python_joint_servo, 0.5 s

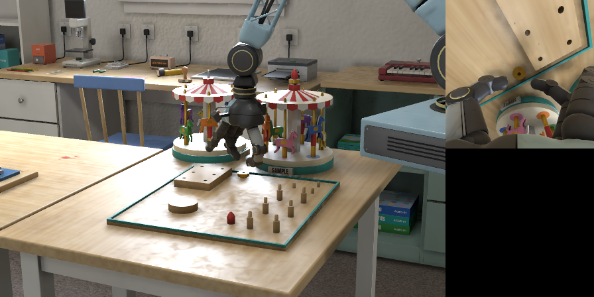R joints -2 38 13 119 -24 23 46, 620 118 52, 5 -2 -100, 98 -20 5, 42, tips 0 -34 158, 30 122 159, 0 31 160, -30 123 159. Torso joints 481. Base. Camera -646 1410 575, 70 -67 -26, -70 -72 -1
arm.servo_j([-0.034, 0.661, 0.224, 2.081, -0.427, 0.399, 0.803])
arm.gripper.move(0.042)
arm.move_thumb(0.000, -0.034, 0.158)
arm.move_index(0.030, 0.122, 0.159)
arm.move_middle(0.000, 0.031, 0.160)
arm.move_ring(-0.030, 0.123, 0.159)
torso.move(0.481)
base.move(0.000, 0.000, 0.000)

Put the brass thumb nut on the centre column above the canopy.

arm.servo_j([-0.064, 0.728, 0.185, 2.063, -0.426, 0.355, 0.836])
arm.gripper.move(0.032)
arm.move_thumb(0.000, -0.028, 0.158)
arm.move_index(0.030, 0.125, 0.156)
arm.move_middle(0.000, 0.026, 0.160)
arm.move_ring(-0.030, 0.125, 0.157)
